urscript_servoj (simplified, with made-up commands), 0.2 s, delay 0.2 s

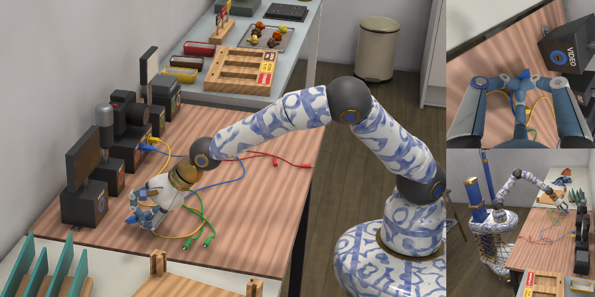R joints -47 40 -38 96 30 16 56, 677 164 33, 62 -1 -78, 40 -85 33, 0, tips 0 -9 133, 5 3 131, -8 4 132. Torso joints 410. Base. Camera 176 1529 989, 20 -86 -47, -97 -24 3
servoj([-0.8143, 0.6912, -0.6576, 1.6710, 0.5175, 0.2831, 0.9852])
rq_move(255)
set_thumb([0.000, -0.009, 0.133])
set_index([0.005, 0.003, 0.131])
set_middle([-0.008, 0.004, 0.132])
set_torso([0.410])
set_base([0.000, 0.000, 0.0000])

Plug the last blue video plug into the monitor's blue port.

servoj([-0.7857, 0.7082, -0.6111, 1.6829, 0.5420, 0.2756, 0.9818])
set_thumb([0.000, 0.000, 0.125])
set_index([-0.004, -0.003, 0.122])
set_middle([0.006, -0.004, 0.121])
set_base([0.000, 0.000, 0.0002])
